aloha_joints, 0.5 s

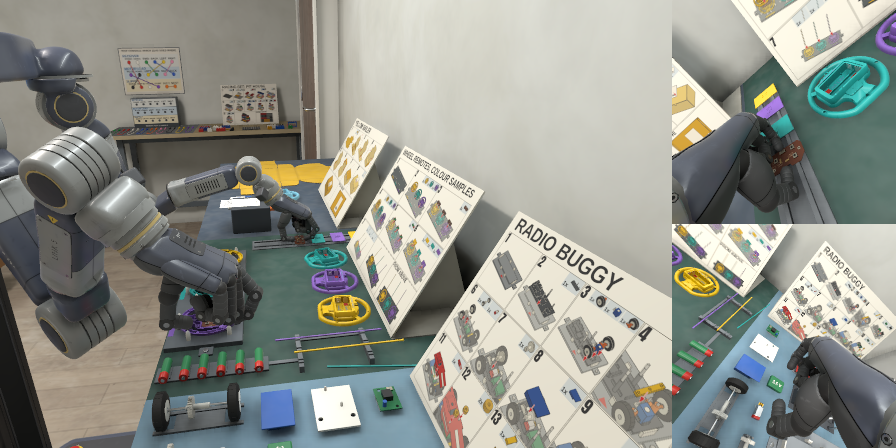R joints 28 35 20 110 17 -115 -36, 422 -411 165, 0 0 -100, 100 0 0, 28, tips 16 17 107, 16 76 108, 6 44 74, -10 40 66, -21 39 60. L joints 30 26 -31 83 13 -66 1, 584 250 0, 3 0 -100, -100 0 -3, 12, tips 17 -28 106, 17 -66 107, 6 -44 67, -10 -40 59, -21 -40 54. Torso joints 563. Base. Camera 492 -911 473, 15 93 -34, 99 -17 -2
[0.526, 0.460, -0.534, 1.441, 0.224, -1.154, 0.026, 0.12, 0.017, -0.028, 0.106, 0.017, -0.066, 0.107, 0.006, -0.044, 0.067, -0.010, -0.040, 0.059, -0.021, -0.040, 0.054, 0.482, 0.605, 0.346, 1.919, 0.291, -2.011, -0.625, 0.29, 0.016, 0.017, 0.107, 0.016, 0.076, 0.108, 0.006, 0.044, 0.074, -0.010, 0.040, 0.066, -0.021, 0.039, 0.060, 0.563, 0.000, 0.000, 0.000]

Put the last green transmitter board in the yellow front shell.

[0.521, 0.474, -0.529, 1.521, 0.221, -1.247, 0.046, 0.00, 0.017, -0.033, 0.104, 0.019, -0.059, 0.105, 0.006, -0.045, 0.062, -0.010, -0.041, 0.057, -0.021, -0.041, 0.051, 0.482, 0.605, 0.346, 1.919, 0.291, -2.011, -0.625, 0.29, 0.016, 0.017, 0.106, 0.016, 0.077, 0.108, 0.006, 0.044, 0.073, -0.010, 0.040, 0.065, -0.021, 0.039, 0.060, 0.563, 0.000, 0.000, 0.000]
